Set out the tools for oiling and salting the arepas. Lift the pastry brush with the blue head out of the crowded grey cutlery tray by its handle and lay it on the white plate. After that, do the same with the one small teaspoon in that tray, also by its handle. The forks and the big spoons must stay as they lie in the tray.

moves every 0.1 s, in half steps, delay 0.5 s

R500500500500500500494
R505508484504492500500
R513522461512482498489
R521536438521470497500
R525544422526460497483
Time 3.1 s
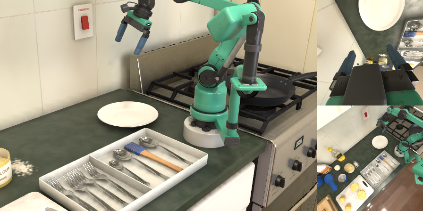C523 R477585558461592495572527437076

R530548414528452493500
R531546416532448491494
R535548414534444490500
R536548413533442489494
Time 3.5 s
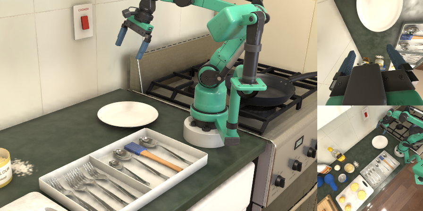C523 R479588553462593498578531445068

R536548413532442487500
R539548414532442484495
R543546417531444482500
R546546417529444482494
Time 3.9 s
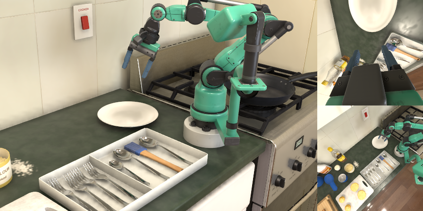C523 R485598534466594506593535485053

R547548421527448483500
R548550423526450481500
R545554429522458481500
R538558440516468484500
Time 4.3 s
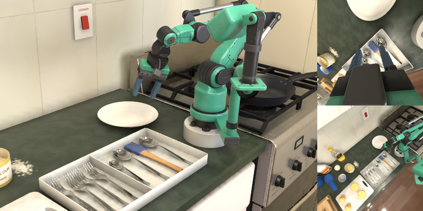C523 R494609516470594516591523534042

R527558458510480490500
R513550479
R505534493
hold
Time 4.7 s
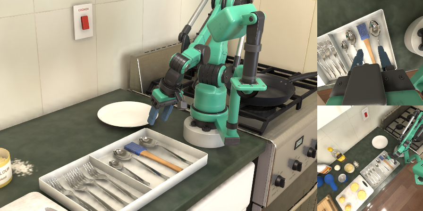C523 R504619499474593525572501569036

hold
R499504498
R498520492
R498536488500502500500
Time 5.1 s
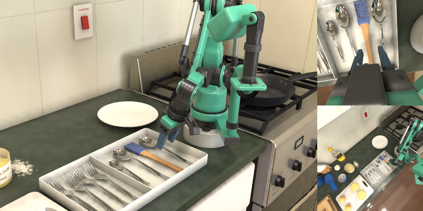C523 R509631491476593528563493577036

R497542490
R498540497500502500500
R500530500
R502520499
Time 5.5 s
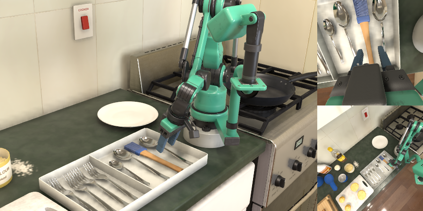C523 R509633491476593528563493577036

hold
R500502500
hold
hold
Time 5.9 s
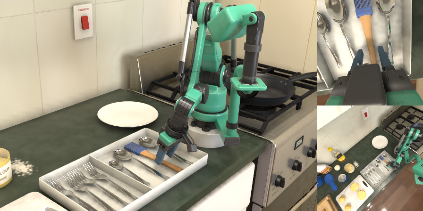C523 R508641489477593528564493576036

R500500500500500500464
hold
hold
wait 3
R500496500
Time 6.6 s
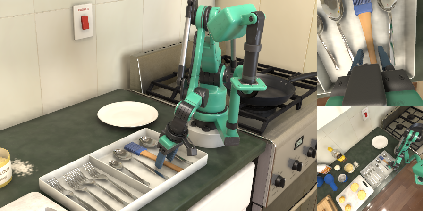C523 R509643489477593528564493576036

R500484500
R500466500
R500448500
R500442500
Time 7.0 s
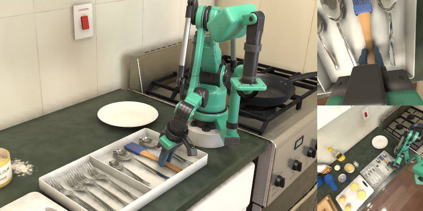C523 R509643489477593529564493576016

R500460500
hold
hold
R500500500
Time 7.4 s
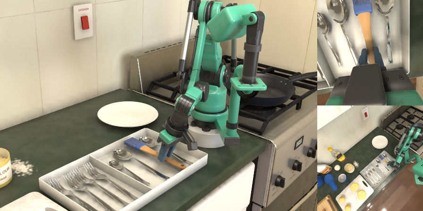C523 R509638489477593528564493576016

R497498504
R490490524500504500500
R481482545498510501500
R473478567498518501500
R467480585498524501500
